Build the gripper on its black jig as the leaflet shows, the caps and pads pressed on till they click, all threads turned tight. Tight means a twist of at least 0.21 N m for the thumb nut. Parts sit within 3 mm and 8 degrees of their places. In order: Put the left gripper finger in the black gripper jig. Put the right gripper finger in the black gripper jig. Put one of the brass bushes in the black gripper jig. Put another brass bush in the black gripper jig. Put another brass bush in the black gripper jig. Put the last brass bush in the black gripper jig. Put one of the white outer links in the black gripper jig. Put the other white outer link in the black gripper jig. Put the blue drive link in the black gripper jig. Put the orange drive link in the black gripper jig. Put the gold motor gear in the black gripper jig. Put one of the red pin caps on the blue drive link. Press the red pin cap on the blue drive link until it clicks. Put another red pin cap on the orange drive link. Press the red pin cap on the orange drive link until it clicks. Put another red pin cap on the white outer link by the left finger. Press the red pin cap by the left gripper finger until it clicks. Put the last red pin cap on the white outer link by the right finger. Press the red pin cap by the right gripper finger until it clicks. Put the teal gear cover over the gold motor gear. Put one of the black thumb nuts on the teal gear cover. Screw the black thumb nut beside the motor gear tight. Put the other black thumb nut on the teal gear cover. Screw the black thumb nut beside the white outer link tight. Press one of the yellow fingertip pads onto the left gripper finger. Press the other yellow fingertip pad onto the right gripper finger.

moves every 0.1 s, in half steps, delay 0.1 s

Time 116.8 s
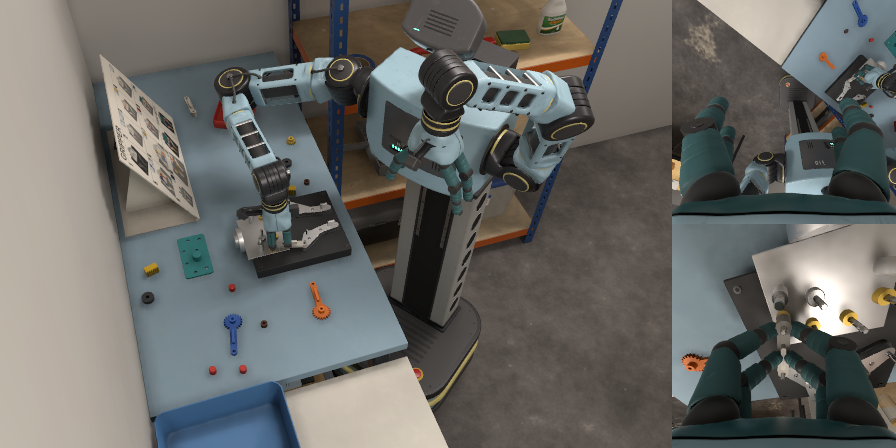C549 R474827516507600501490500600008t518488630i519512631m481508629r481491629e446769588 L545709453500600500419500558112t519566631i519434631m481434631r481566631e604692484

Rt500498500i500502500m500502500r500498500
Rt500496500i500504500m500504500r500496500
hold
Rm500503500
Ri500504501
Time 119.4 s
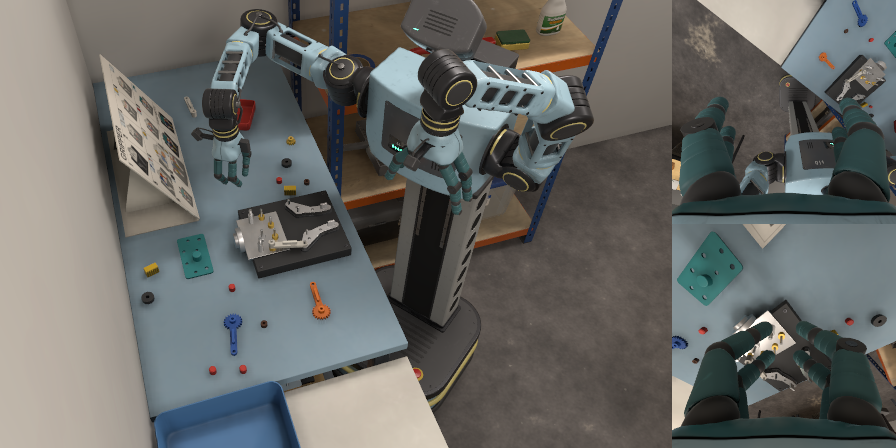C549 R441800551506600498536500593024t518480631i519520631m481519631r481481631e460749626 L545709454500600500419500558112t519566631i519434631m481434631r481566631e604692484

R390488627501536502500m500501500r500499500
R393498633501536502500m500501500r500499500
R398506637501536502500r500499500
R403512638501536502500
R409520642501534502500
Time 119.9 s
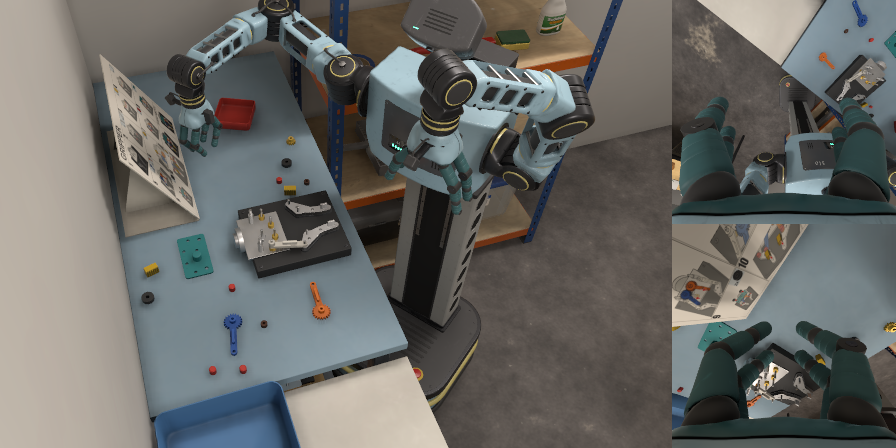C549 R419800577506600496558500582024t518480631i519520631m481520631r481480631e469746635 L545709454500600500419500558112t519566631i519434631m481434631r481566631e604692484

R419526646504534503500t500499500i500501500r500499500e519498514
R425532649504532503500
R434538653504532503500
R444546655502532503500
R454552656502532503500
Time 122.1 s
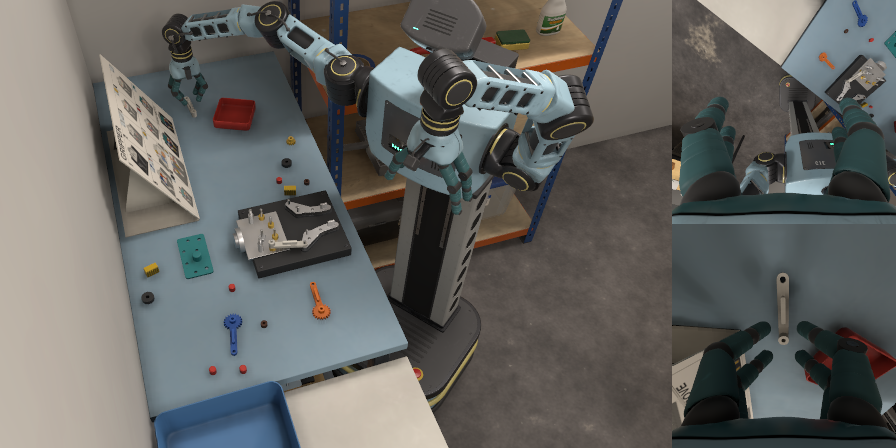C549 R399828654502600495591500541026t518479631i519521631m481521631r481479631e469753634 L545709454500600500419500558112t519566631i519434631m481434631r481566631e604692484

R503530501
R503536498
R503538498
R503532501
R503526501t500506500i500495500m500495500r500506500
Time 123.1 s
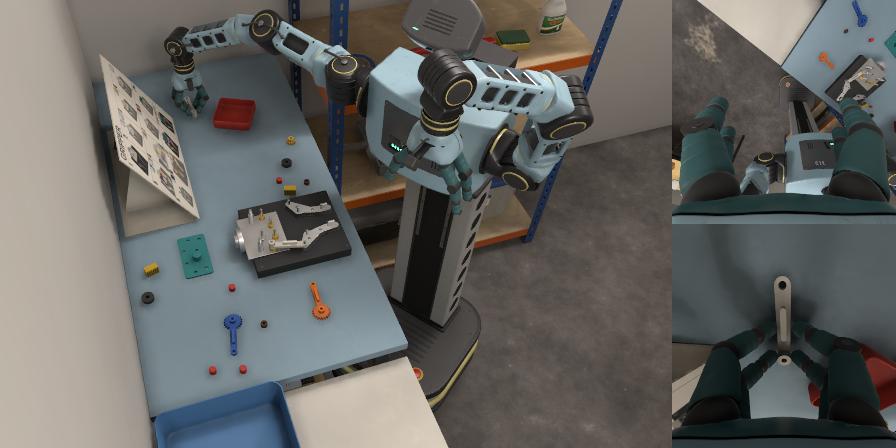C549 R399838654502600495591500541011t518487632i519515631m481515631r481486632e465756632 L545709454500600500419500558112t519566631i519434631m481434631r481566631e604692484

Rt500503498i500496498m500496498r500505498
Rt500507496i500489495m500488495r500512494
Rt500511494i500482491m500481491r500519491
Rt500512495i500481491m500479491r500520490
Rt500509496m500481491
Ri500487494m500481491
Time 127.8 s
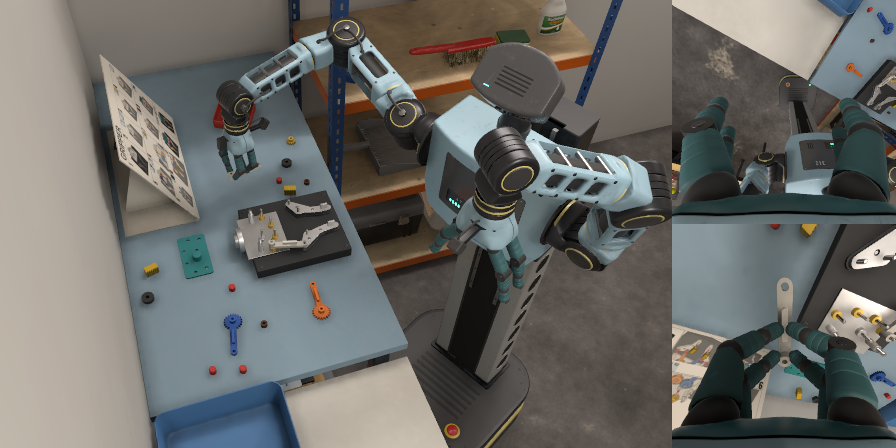C549 R450808555496600496561500421001t518493629i519509629m481513631r481489631e520741594 L561709406500600500430500571112t519566631i519434631m481434631r481566631e625692423

B516549479
B513542483
B510533486
B507524490
B504513494
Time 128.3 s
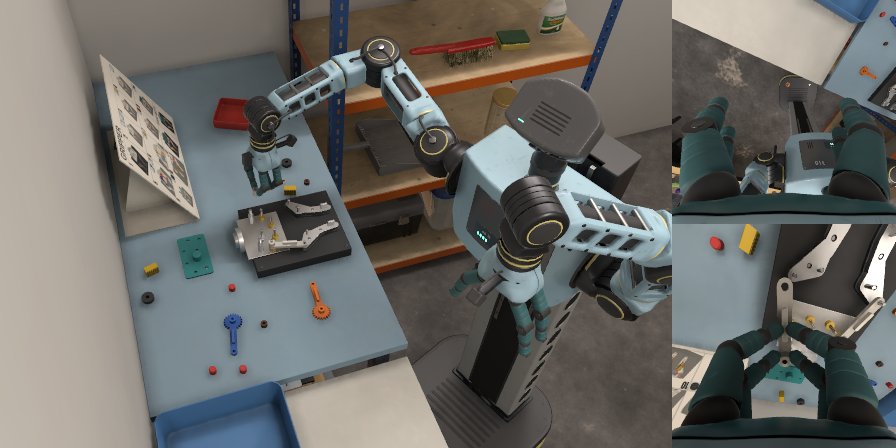C549 R464808544496600497556500417001t518493629i519509629m481513631r481489631e535741580 L565710387500600500435500576112t519566631i519434631m481434631r481566631e630692403

hold
hold
hold
hold
hold
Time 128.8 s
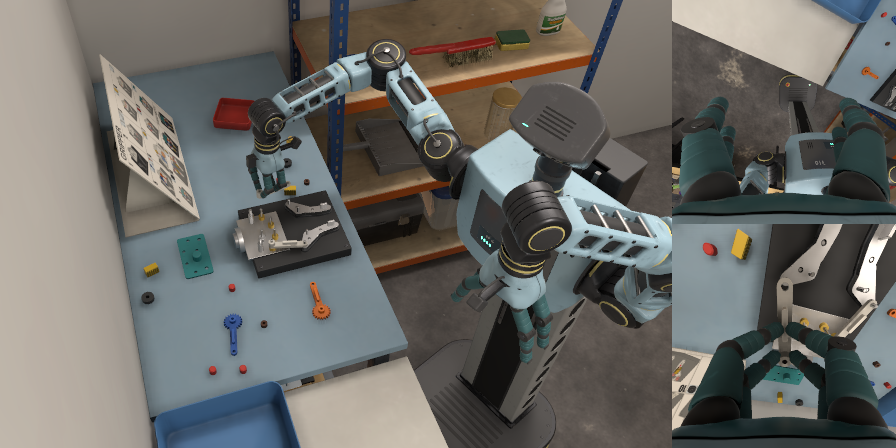C549 R465809544496600496555499417001t518493629i519509629m481513631r481489631e535741579 L565709388500600500435500576112t519566631i519434631m481434631r481566631e630692402

hold
Rt500509496i500487494
hold
hold
hold
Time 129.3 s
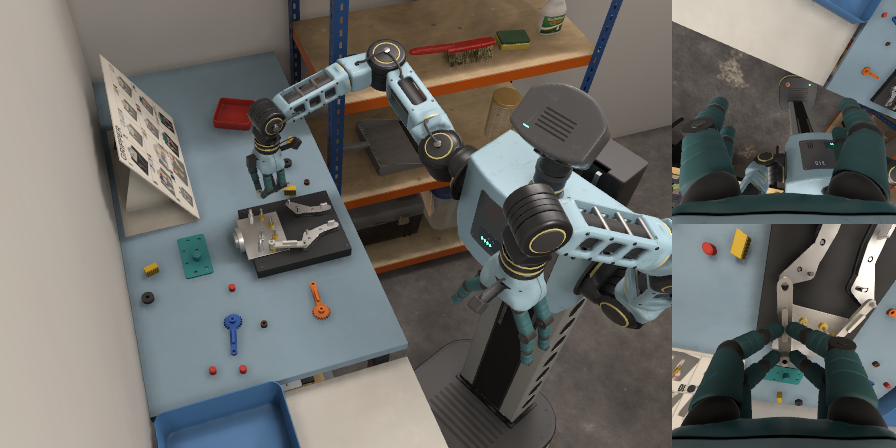C549 R465809544496600497556500417001t518493629i519510629m481513631r481489631e535741579 L565709387500600500435500576112t519566631i519434631m481434631r481566631e630692402

hold
hold
R503516494
R500534488
R500550484502498499500
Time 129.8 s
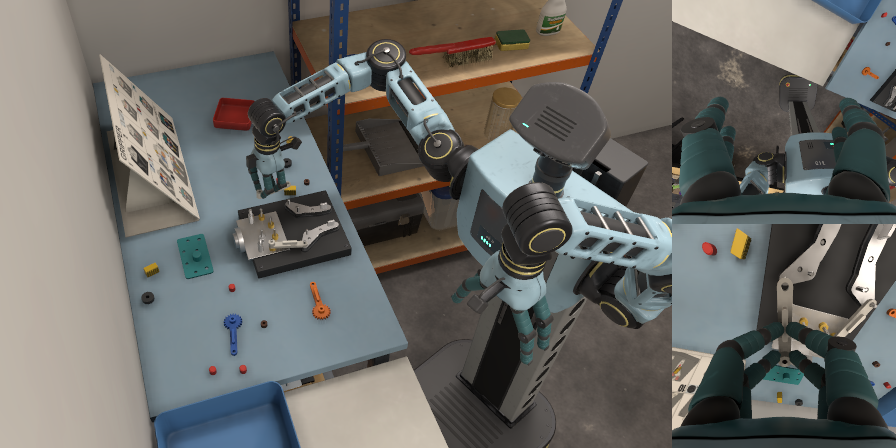C549 R465810543496600497555500417001t518493629i519510629m481513631r481489631e535742579 L565709387500600500435500576112t519566631i519434631m481434631r481566631e630692402

R497550483
R500538488
hold
hold
R503500498
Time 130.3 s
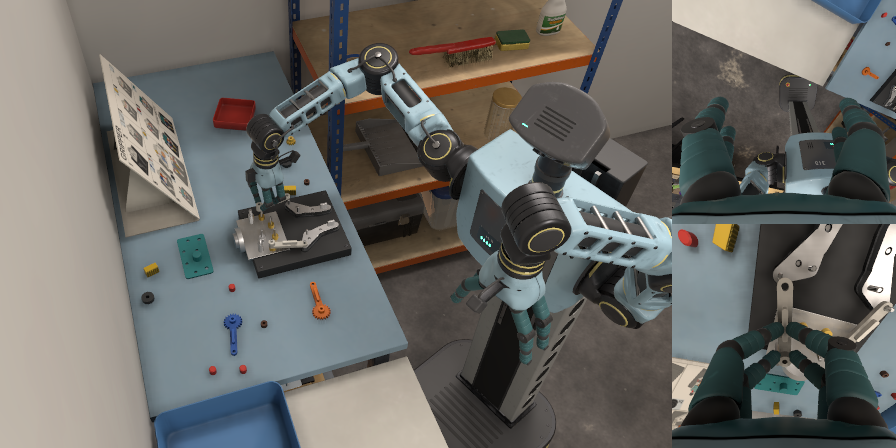C549 R464818541496600498556500417001t518493629i519510629m481513631r481489631e532743578 L565709387500600500435500576112t519566631i519434631m481434631r481566631e630692402

hold
hold
hold
hold
hold
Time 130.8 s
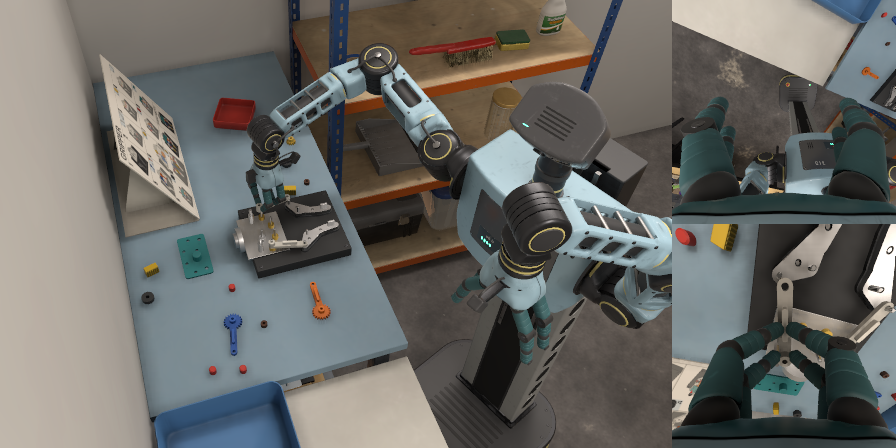C549 R465818541496600497556500417001t518493629i519510629m481513631r481489631e532743578 L565709387500600500435500576112t519566631i519434631m481434631r481566631e630692402

R503496498
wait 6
R503498505502500499500
R506498510503502496500
R506498515504502495500
R506498515504502495500
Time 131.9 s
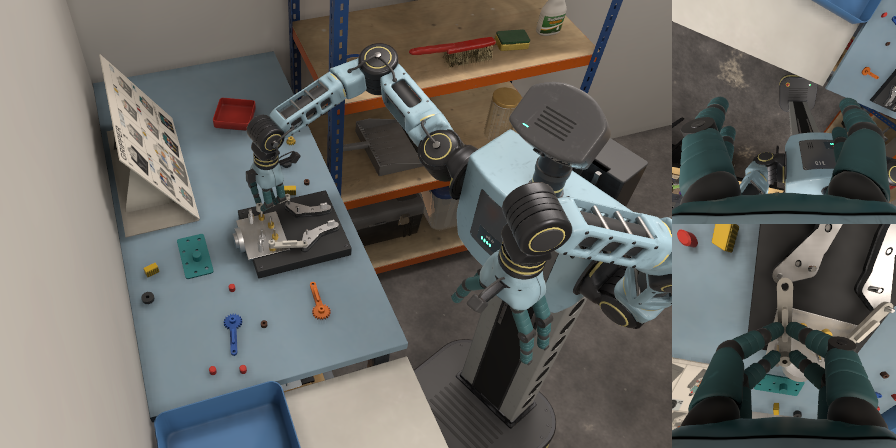C549 R465818541497600498556500417001t518493629i519510629m481513631r481489631e532743578 L565709387500600500435500576112t519566631i519434631m481434631r481566631e630692402

hold
R503498505
R501498502502500499500
R503498501
hold
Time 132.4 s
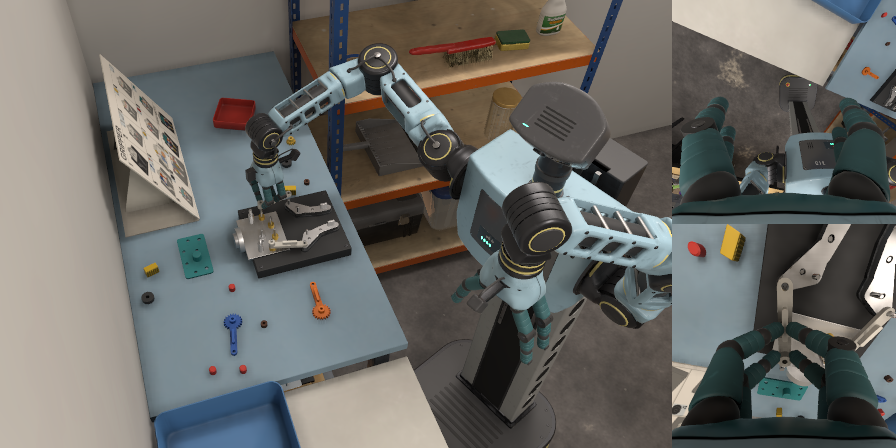C549 R465818543499600500555500417001t518493629i519510629m481513631r481489631e531743578 L565709387500600500435500576112t519566631i519434631m481434631r481566631e630692402

hold
R503500501
R503504501499500498500
R503508501
R503510501
R503512501
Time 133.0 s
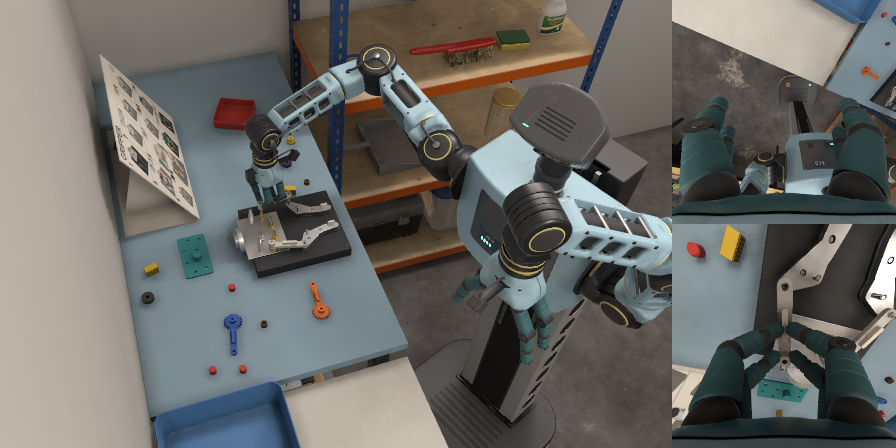C549 R465819543500600500555500417001t518493629i519510629m481513631r481489631e531743577 L565709387500600500435500576112t519566631i519434631m481434631r481566631e630692402

R503512501
R504512500
R504512500
R503512501
R503512501
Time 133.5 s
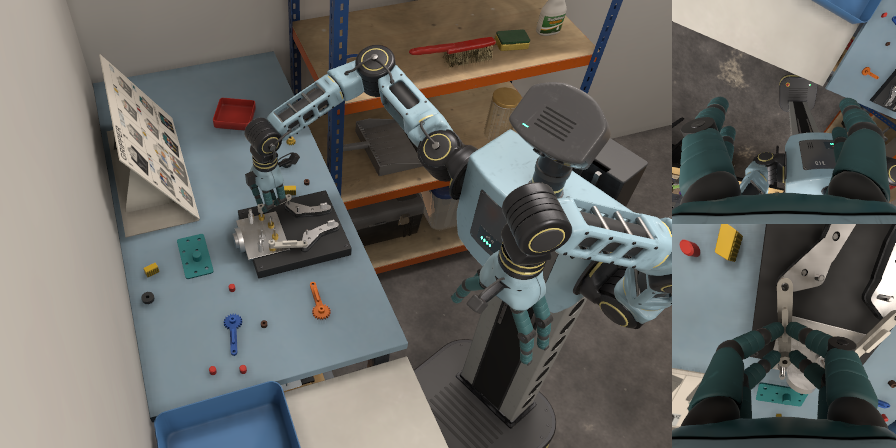C549 R465822543500600500555500417001t518493629i519510629m481513631r481489631e530744577 L565709387500600500435500576112t519566631i519434631m481434631r481566631e630692402

R503512501
R503512498
R502512499
R503512501
R503512501
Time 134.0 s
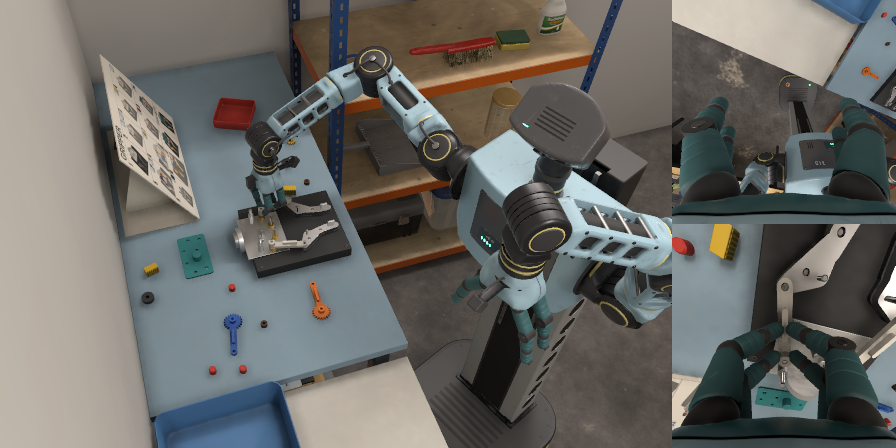C549 R465825543500600500555500417001t518493629i519510630m481513631r481489631e529744577 L565709387500600500435500576112t519566631i519434631m481434631r481566631e630692402

R504512500
R504510500
R503506501
hold
hold
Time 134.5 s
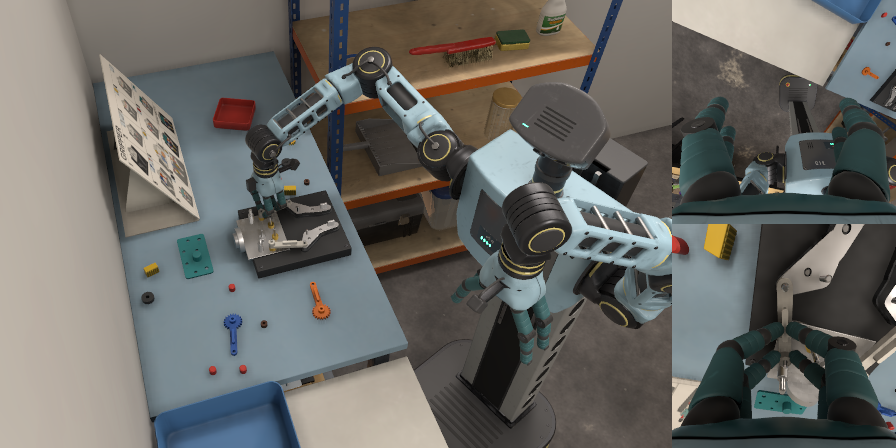C549 R465826543500600500555500417001t518493629i519510629m481513631r481489631e529745577 L565709387500600500435500576112t519566631i519434631m481434631r481566631e630692402

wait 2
Rt500505498i500493497m500490496r500510496
R503498501t500499500i500499500m500499500r500499500
Rt500498500i500502500m500502500r500498500
Rt500496500i500504500m500504500r500496500
Rt500493500i500507500m500506499r500495499
Rt500492501i500508501m500506500r500495500
R503498498i500505501m500507500r500497500
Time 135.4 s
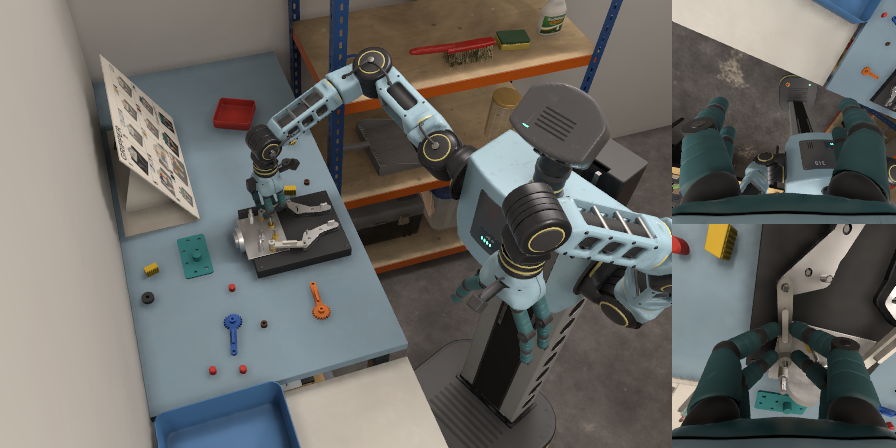C549 R465827544500600500555500417013t518486630i519515630m481516630r481484631e529745577 L565709387500600500435500576112t519566631i519434631m481434631r481566631e630692402

Rt500497501i500502501m500507501
hold
Rm500508502
hold
R503498498501500502500m500509502
Rm500509502
Rm500509502
R504500495m500509502
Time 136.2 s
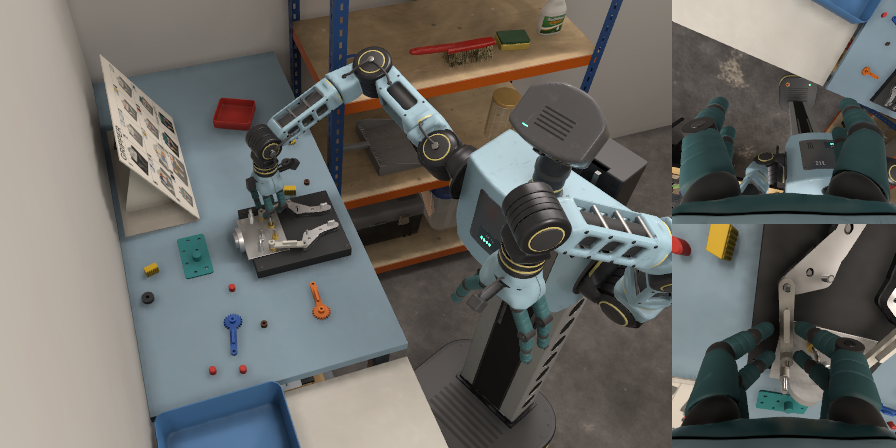C549 R465826544500600500555500416020t518482631i519519631m481519630r481482631e529744577 L565709387500600500435500576112t519566631i519434631m481434631r481566631e630692402

Rm500510502
R504496495
R504490495
R504478495500498500500m500511502
R505462493m500510502
R500446475500490500500
R492430440502478499500m500505501
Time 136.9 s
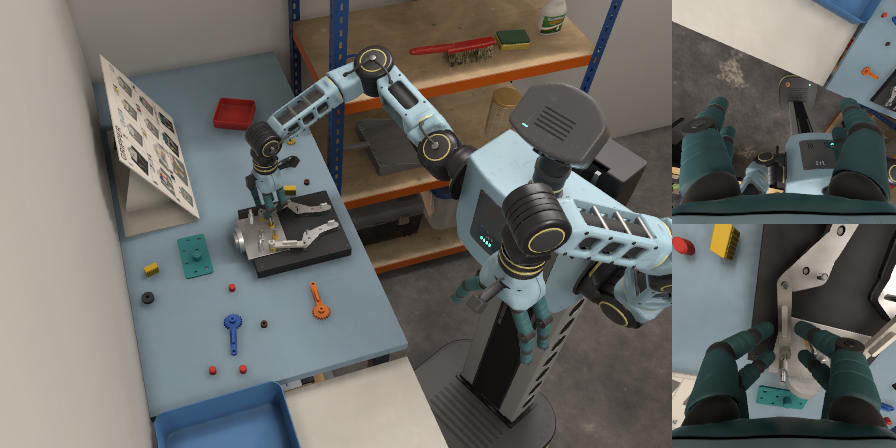C549 R465822542500600500556500417020t518482631i519519631m481526632r481482631e530744577 L565709387500600500435500576112t519566631i519434631m481434631r481566631e630692402

R482430402503462496500t500501500i500498500m500497499r500502500
R476440369503450496500t500505499i500492498m500487497r500507498
R470458347503442496500t500509497i500486495m500481494r500513495
R470472336503438498500t500499500i500501500m500497499r500499500
R470484331503436498500i500506502m500500501r500494502
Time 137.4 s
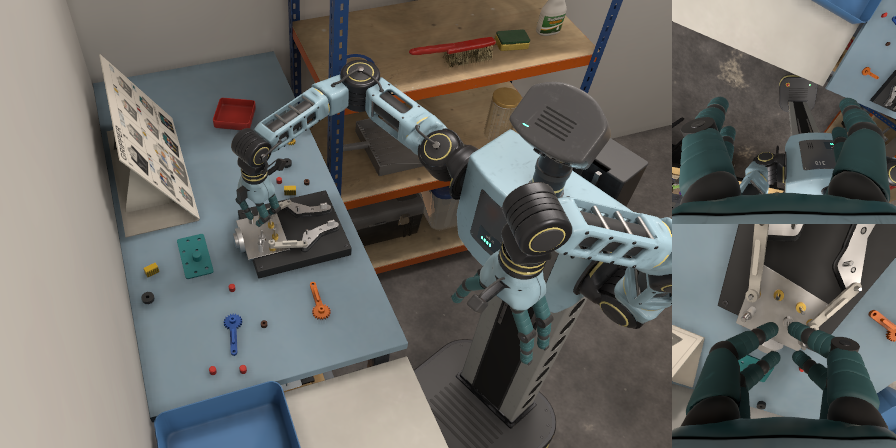C549 R460811518502600502579500439006t518488629i519510628m481514629r481490628e517753568 L565709387500600500435500576112t519566631i519434631m481434631r481566631e630692402

R471494328504434500500e407568373
R471504328504434500500
R470514327504434500500
R470526331505436502500
R472540335505438502500
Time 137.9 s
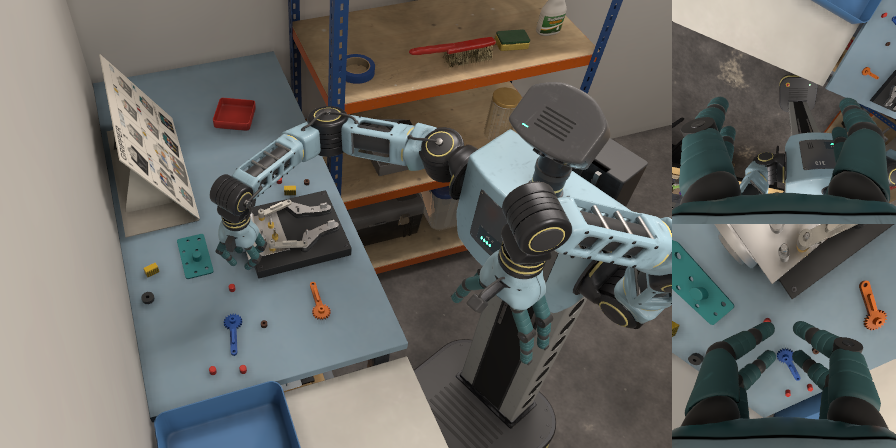C549 R453812484502600506598499480018t518483631i519517631m481517631r481482631e501765540 L565709387500600500435500576112t519566631i519434631m481434631r481566631e630692402

R476554353504444503500
R481566380504454503500
R487566415502468503500
R494558448500480504500
R497542474
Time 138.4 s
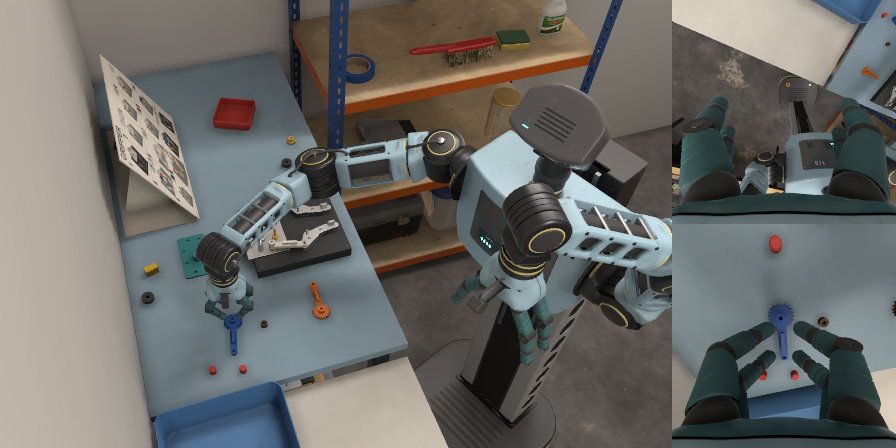C549 R449824462501600509600499509018t518483631i519517631m481517631r481482631e498770516 L565709386500600500435500576112t519566631i519434631m481434631r481566631e630692402

hold
R501510497499498503500
hold
hold
hold
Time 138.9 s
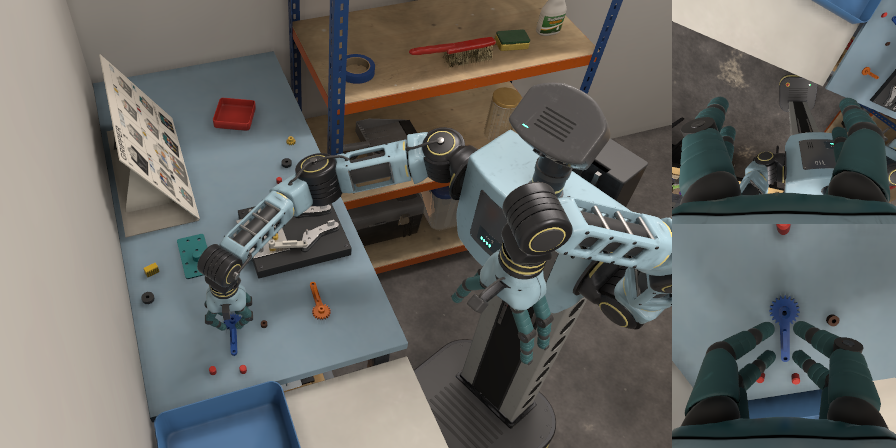C549 R449827460499600509599500512018t518483631i519517631m481517631r481482631e498771515 L565709387500600500435500576112t519566631i519434631m481434631r481566631e630692402

hold
R501504502
R502510503
R503520505500498500500
R505530509
R503538510
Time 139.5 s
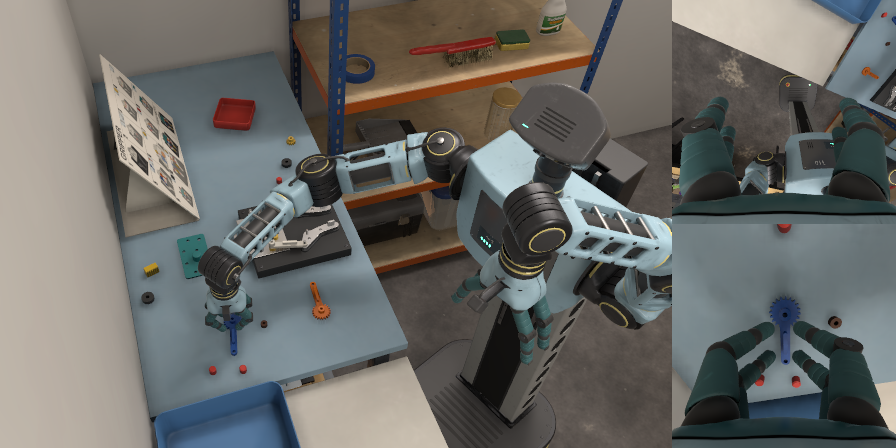C549 R449830461499600509599500512018t518483631i519517631m481517631r481482631e499772515 L565709387500600500435500576112t519566631i519434631m481434631r481566631e630692402

R503540510500498500500
R503536505
R504528503
R503520501
R503512501
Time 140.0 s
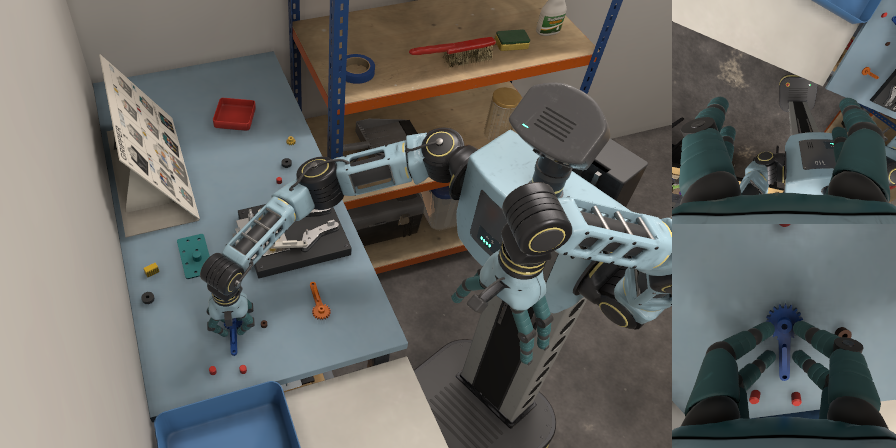C549 R449837462499600509599500513018t518483631i519517631m481517631r481482631e499774515 L565709387500600500435500576112t519566631i519434631m481434631r481566631e630692402

hold
hold
hold
Rt500504500i500496500m500496500r500505500
hold
Rm500496500r500505500
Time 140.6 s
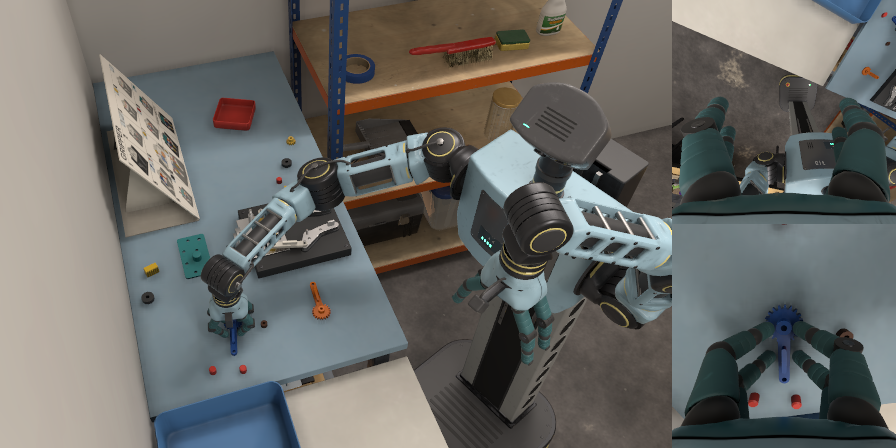C549 R449838462499600509599500513016t518484631i519516631m481516631r481484631e499774515 L565709387500600500435500576112t519566631i519434631m481434631r481566631e630692402

Rt500499500i500501500m500496500r500505500
Rm500496500r500505500
Rm500496500r500505500
Rm500498501r500499500
Rt500503499i500494498m500494497r500507497
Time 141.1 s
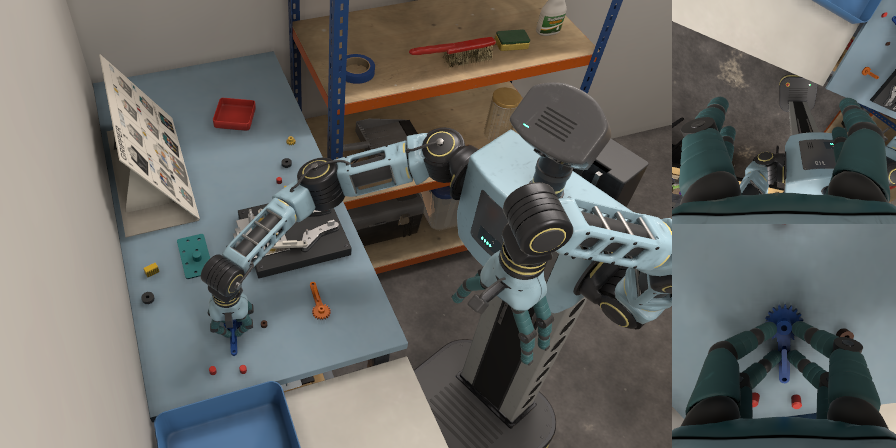C549 R449838462499600509599500513014t518486630i519516630m481510631r481490631e499774515 L565709387500600500435500576112t519566631i519434631m481434631r481566631e630692402

Rt500504499i500492498m500492496r500509496
hold
Rm500494498r500507497
Rm500495498
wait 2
R503498501
R503492501
R506478503501498502500
R517462506501492502500t500505498i500493497m500492496r500509496
R554450518499478503500t500506498i500492497m500491496r500510496
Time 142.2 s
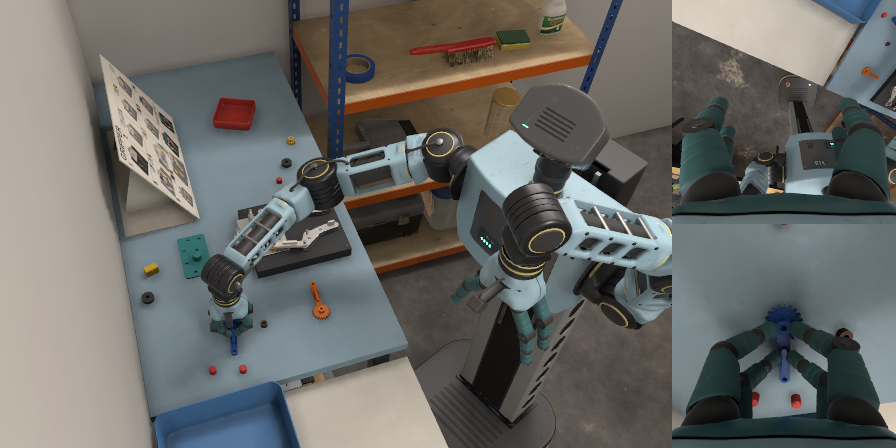C549 R449836462499600509599500514011t518486630i519514630m481510630r481491630e499774517 L565709386500600500435500576112t519566631i519434631m481434631r481566631e630692402

R591446532500460500500i500491496m500490495r500511495
R623450548500444500500t500507497i500490496m500489495r500512495
R637454561501434497500t500508497i500488495m500487494r500513494
R638460576501424497500i500487495m500486494r500514494
R630460590503418496500t500509496i500486494m500485493r500515493
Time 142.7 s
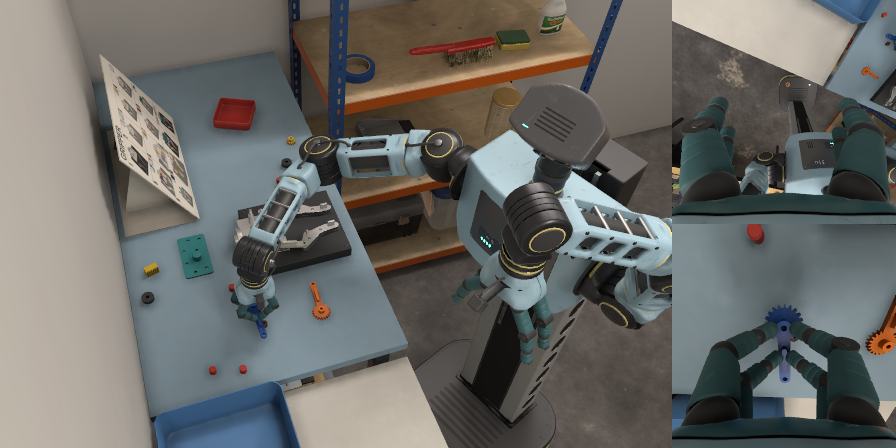C549 R468826470494600507590502544010t518487630i519513630m481509630r481492630e501770539 L565709387500600500435500576112t519566631i519434631m481434631r481566631e630692402

R610462611503410496500t500510496i500485493m500484492r500516492
R583464628503406496500
R546468644503404496500
R514472652503408496500
R483476654503414496500
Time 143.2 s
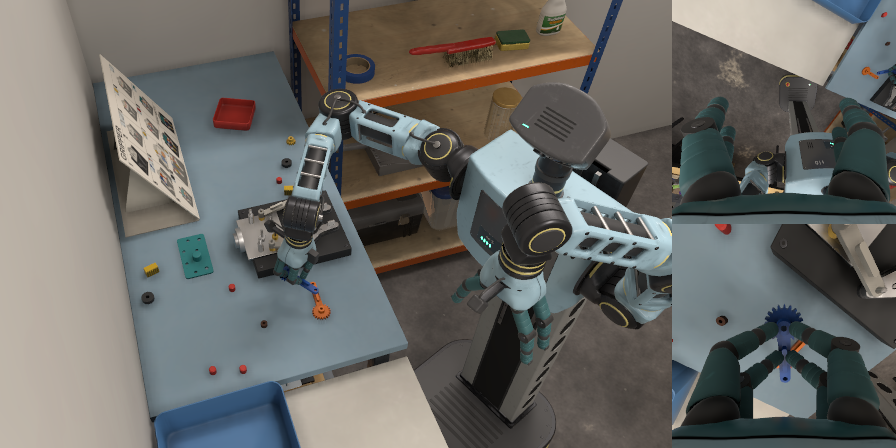C549 R485820493491600503548502588010t518487630i519513630m481509630r481492630e515755566 L565709387500600500435500576112t519566631i519434631m481434631r481566631e630692402

R463480648503422498500e597428576
R456488630502434499500e576452550
R458494610502446499500
R467502580502462499500
R477506554501474502500
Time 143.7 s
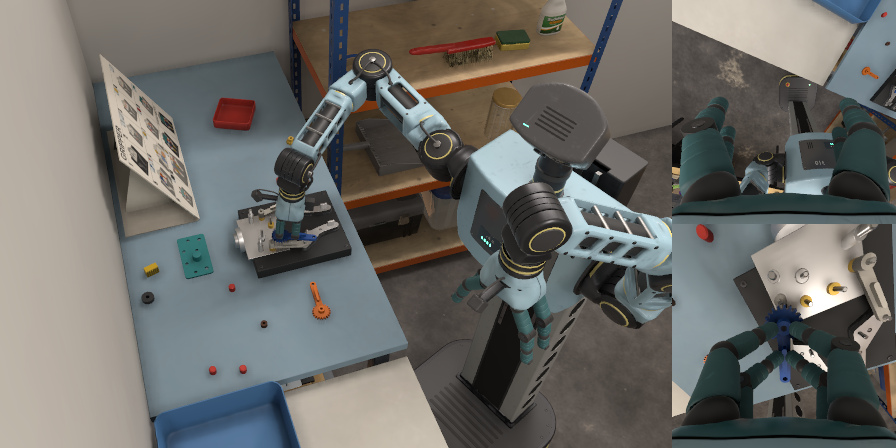C549 R478817519492600500501500600010t518487630i519513630m481509630r481493630e530744577 L565709387500600500435500576112t519566631i519434631m481434631r481566631e630692402

R489506529501486502500
R494502515
hold
hold
hold
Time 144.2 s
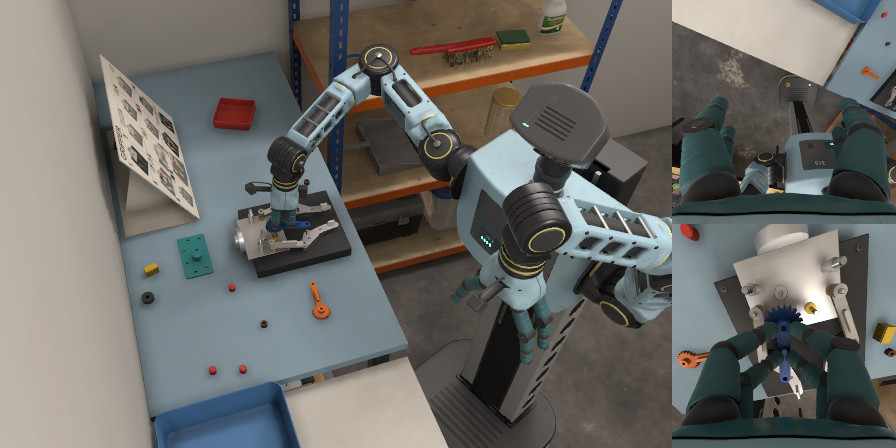C549 R475818525491600499493500600010t518487630i519513630m481509630r481493630e532744578 L565709387500600500435500576112t519566631i519434631m481434631r481566631e630692402

R504498500
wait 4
R502500499501500497500
R501500497501502497500
R501502497501502497500
R503504496501502497500
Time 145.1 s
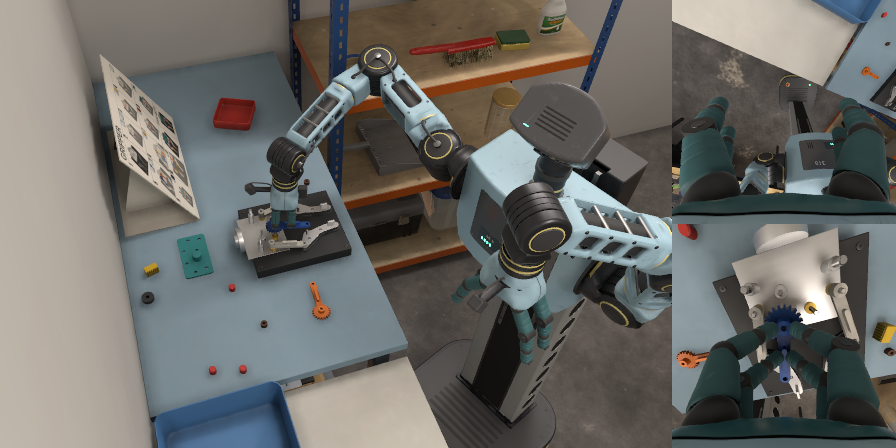C549 R475818524493600500493500600010t518487630i519513630m481509630r481493630e531744578 L565709387500600500435500576112t519566631i519434631m481434631r481566631e630692402

R503506498
R504510500
R503512501
R503512501
R503514501
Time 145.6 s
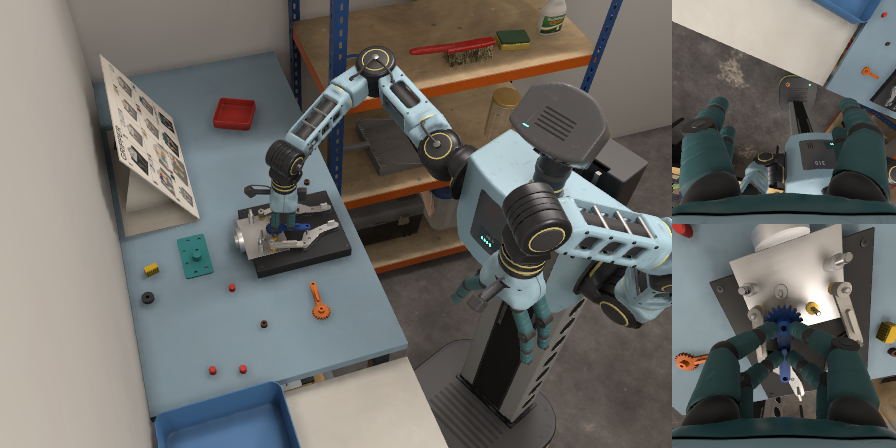C549 R475821524494600500494500600010t518487630i519513630m481509630r481493630e530744577 L565709387500600500435500576112t519566631i519434631m481434631r481566631e630692402

R503514501
R502514499
R502514499
R503512498
R504512500
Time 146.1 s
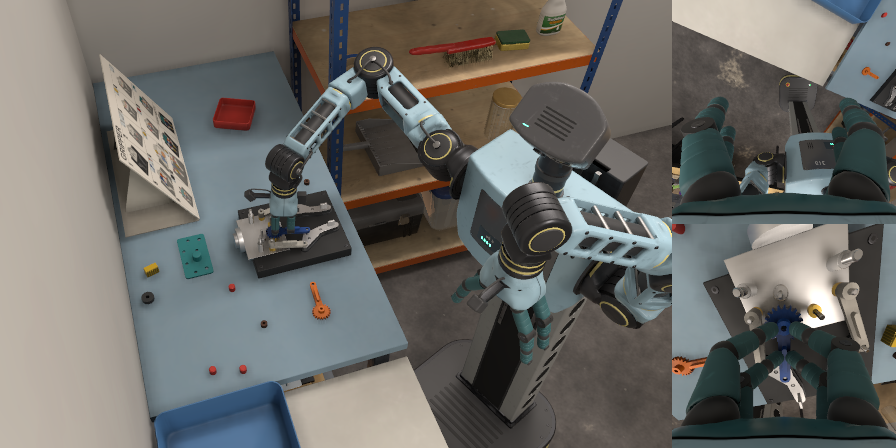C549 R475824524494600500494500600010t518487630i519513630m481509630r481493630e529745577 L565709387500600500435500576112t519566631i519434631m481434631r481566631e630692402

R504512500
R503514501
hold
hold
hold
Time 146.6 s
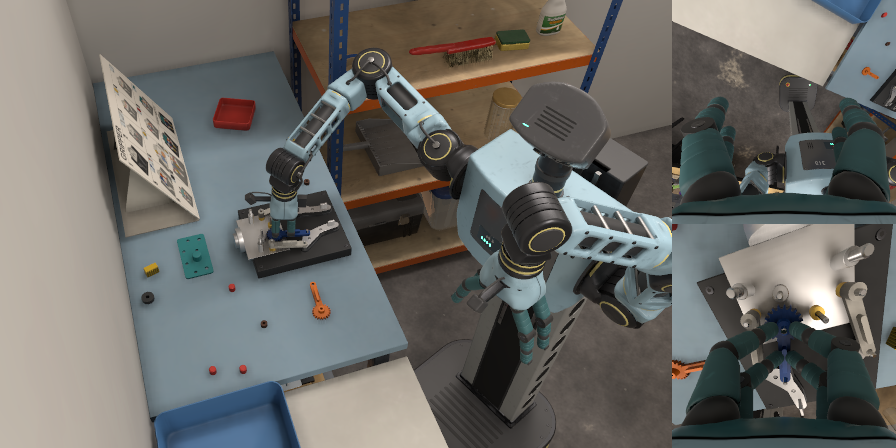C549 R475826524494600500494500600010t518487630i519513630m481509630r481493630e529745576 L565709387500600500435500576112t519566631i519434631m481434631r481566631e630692402

hold
Rt500508497i500488495m500488494r500511495
Rt500503499i500496498m500496498r500504498
R502502499498500501500t500499500i500501500m500501500r500499500
Rt500497500i500503500m500503500r500497500
Rt500497500
Rr500498500
R503500501m500501500
hold
R503496501i500502501
